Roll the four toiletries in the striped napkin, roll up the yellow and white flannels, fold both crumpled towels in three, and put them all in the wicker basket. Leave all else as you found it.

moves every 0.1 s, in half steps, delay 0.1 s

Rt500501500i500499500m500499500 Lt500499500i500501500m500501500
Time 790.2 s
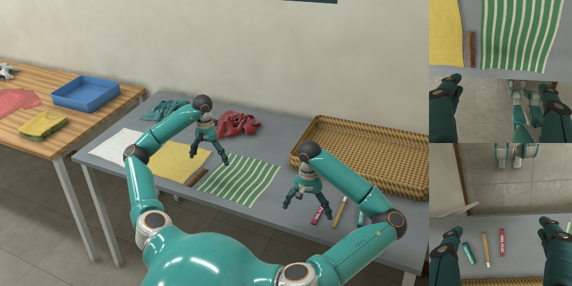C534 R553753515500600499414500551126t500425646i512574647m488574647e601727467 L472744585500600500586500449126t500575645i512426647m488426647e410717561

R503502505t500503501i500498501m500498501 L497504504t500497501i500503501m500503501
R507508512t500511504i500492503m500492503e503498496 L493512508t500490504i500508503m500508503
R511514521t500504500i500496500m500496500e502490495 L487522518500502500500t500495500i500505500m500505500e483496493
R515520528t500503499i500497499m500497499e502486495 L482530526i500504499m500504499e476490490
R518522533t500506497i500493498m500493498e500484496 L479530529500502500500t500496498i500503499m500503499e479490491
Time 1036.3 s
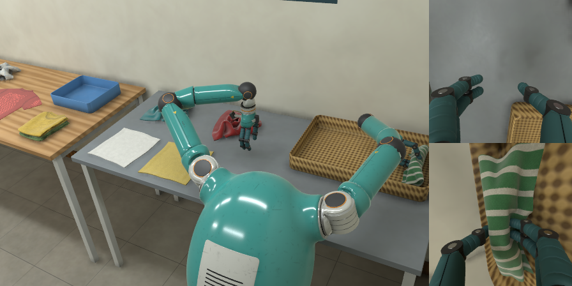C534 R672772594573553457454585527028t500477645i512522646m488523646e628723546 L514752620500600499550500587059t500539646i512462647m488463647e439696613

R490506507
R491504505501500502500
R491504505502500504500
R489504506502500504500
R489506506502500504500
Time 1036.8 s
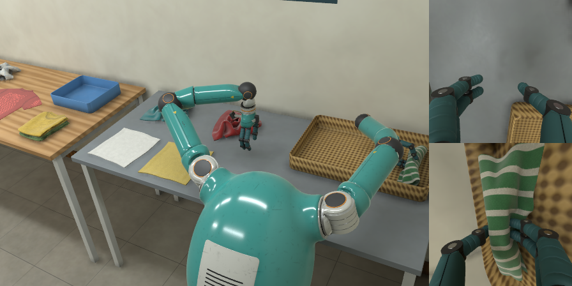C534 R670774596572555458453584528028t500477645i512522646m488523646e627723548 L514752620500600499550500587059t500539646i512462647m488463647e439696613

R489504506502500504500
R489504506502500504500e494494506
R489504506502500504500
R491504505
R494502506501500502500
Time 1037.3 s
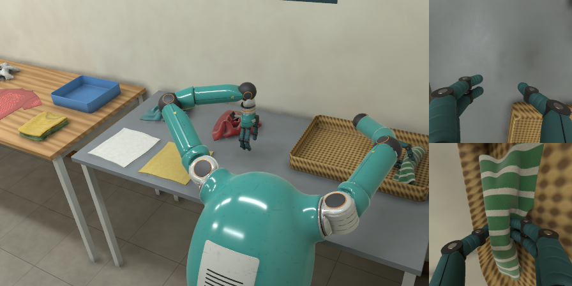C534 R667775598570558459450582529028t500477645i512522646m488523646e626723549 L514753620500600499550500587059t500539646i512462647m488463647e439697613

R495502503501500502500
R496500502
hold
hold
R500500500501500502500
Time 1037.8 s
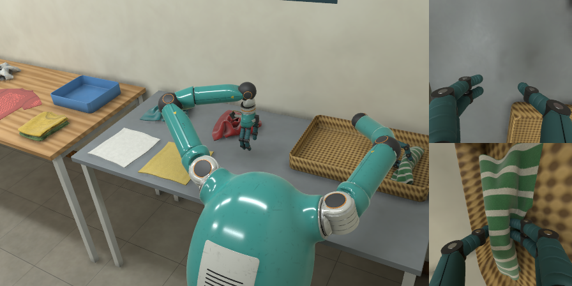C534 R666776598570559459450581530028t500477645i512522646m488522646e625723549 L514752620500600499550500587059t500539646i512462647m488463647e439697613

R498502501
R496504502501500502500
R495506503501500502500
R496504502502500504500
R496504502
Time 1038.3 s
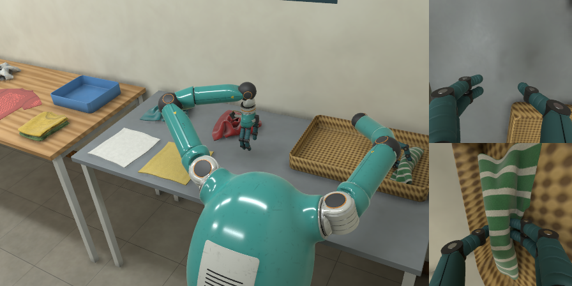C534 R665777599569561460448580531028t500477645i512522646m488522646e625723549 L514752620500600499550500587059t500539646i512462647m488463647e439697613

R496504502501498502500
R495504503501498502500
R496504502502500504500
R496504502
R497504504501500502500
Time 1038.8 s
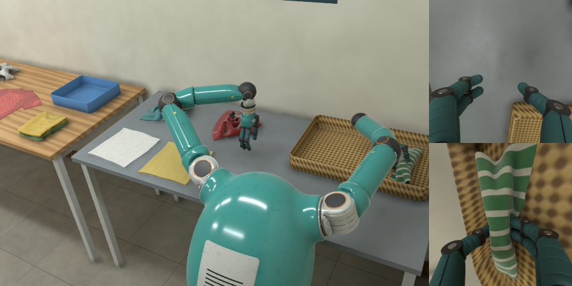C534 R664778599567563461446578531028t500477645i512522646m488522646e626724549 L514752620500600499550500587059t500539646i512462647m488463647e439697613

R497506504501500502500
R500500500500500500500
R502500499500500500500
R502500499
hold
